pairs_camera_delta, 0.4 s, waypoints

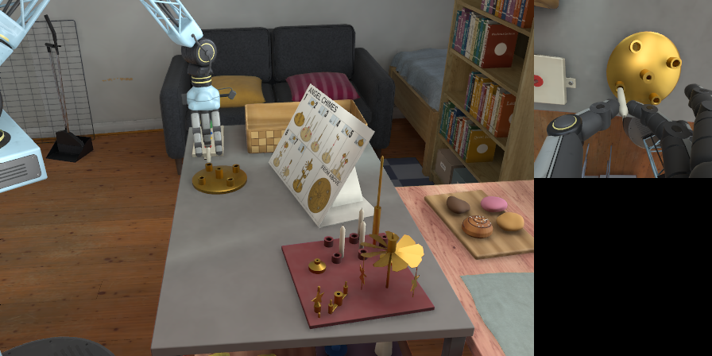R -190 -123 1651, 4 91 41, 16 40 -90, 7, tips 0 -16 175, 30 95 177, 0 14 177, -30 94 176. Camera 798, -2 -88 -48

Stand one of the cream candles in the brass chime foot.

position x=-1 y=+8 z=+5 rotation rx=+0.0 ry=+0.0 rz=+0.1 grip=-7 thumb thumb_x=+0 thumb_y=+9 thumb_z=-4 index index_x=+0 index_y=+0 index_z=+0 middle middle_x=+0 middle_y=-14 middle_z=-6 ring ring_x=+0 ring_y=+0 ring_z=+0
